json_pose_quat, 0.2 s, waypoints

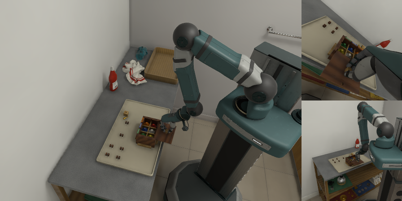R 207 -284 98, 1 3 -100, 38 -93 -2, 9, tips 16 33 125, 22 58 126, 4 57 125. Base. Camera 810 160 1047, -51 -49 -70, -74 67 6
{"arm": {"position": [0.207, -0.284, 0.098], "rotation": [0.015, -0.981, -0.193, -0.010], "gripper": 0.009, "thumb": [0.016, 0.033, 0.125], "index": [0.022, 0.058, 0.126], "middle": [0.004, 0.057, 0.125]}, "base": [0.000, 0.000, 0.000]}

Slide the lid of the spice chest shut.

{"arm": {"position": [0.210, -0.290, 0.098], "rotation": [0.013, -0.981, -0.192, -0.010], "gripper": 0.000, "thumb": [0.019, 0.058, 0.115], "index": [0.020, 0.041, 0.119], "middle": [0.005, 0.051, 0.122]}}
